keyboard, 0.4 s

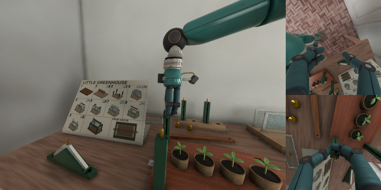R 93 107 325, -3 100 0, -6 0 -100, 4, tips 0 -11 143, 12 1 141, -12 19 146. L -314 -65 5, 0 100 -1, -60 0 80, 45, tips 0 32 146, 12 -31 147, -12 -31 147. Base. Head -22 8. Camera 247, 0 14 99, 100 0 0

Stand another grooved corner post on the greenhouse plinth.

R> f6 x4 index 0 2 1 middle 0 3 2
